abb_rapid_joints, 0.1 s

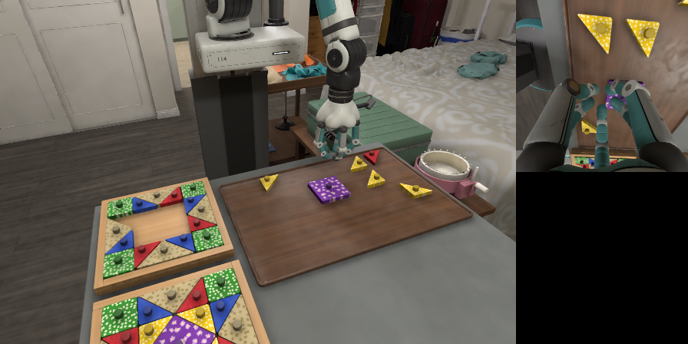R joints -24 35 119 -1 26 70, 470 184 86, 0 -1 -100, 72 -70 1, 26, tips 0 -21 146, 20 -6 147, 13 17 147, -13 17 147, -20 -6 147. Torso joints 712. Base. Camera 1124 -172 537, -80 18 -58, 25 97 -4
MoveAbsJ [-24.4,35.3,118.7,-1.1,26.0,69.5], vmax, fine, tool0;
g_MoveTo 26.4;
Set_thumb [0.0,-21.1,146.4];
Set_index [19.8,-6.4,146.8];
Set_middle [12.6,17.0,146.9];
Set_ring [-12.6,17.2,147.1];
Set_little [-19.7,-6.3,146.9];
Set_torso [711.7];
Set_base [0.0,0.0,0.0];

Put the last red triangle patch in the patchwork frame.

MoveAbsJ [-31.9,36.5,116.4,-0.1,27.0,76.1], vmax, fine, tool0;
g_MoveTo 26.7;
Set_thumb [0.0,-21.4,146.4];
Set_index [20.1,-6.8,146.8];
Set_middle [12.6,17.2,146.9];
Set_ring [-12.7,17.2,147.1];
Set_little [-19.8,-6.4,146.9];
